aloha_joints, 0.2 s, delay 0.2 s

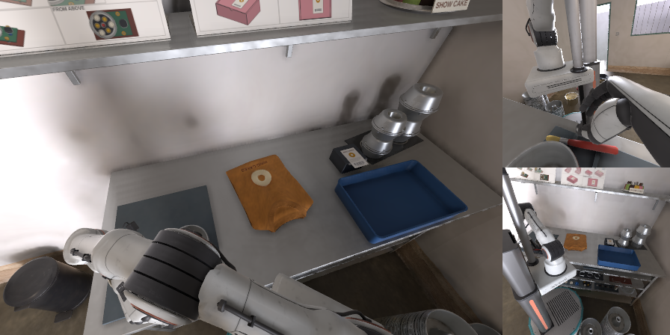R joints -96 56 74 -114 -142 112, 18 412 947, 40 -53 -75, -66 -73 18, 28, tips 21 42 177, 34 91 178, 9 91 178, -14 57 94, -30 56 85. Torso joints 583. Base. Head 26 50. Camera 8 194 1645, 58 28 -77, 44 -90 0
[-1.677, 0.978, 1.283, -1.988, -2.486, 1.961, 0.20, 0.021, 0.042, 0.177, 0.034, 0.091, 0.178, 0.009, 0.091, 0.178, -0.014, 0.057, 0.094, -0.030, 0.056, 0.085, 0.583, 0.000, 0.000, 0.000, 0.455, 0.873]

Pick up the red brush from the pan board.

[-1.683, 0.985, 1.275, -1.997, -2.471, 1.946, 0.20, 0.021, 0.042, 0.177, 0.034, 0.091, 0.178, 0.009, 0.091, 0.178, -0.014, 0.057, 0.094, -0.030, 0.056, 0.085, 0.583, 0.000, 0.000, 0.000, 0.455, 0.873]
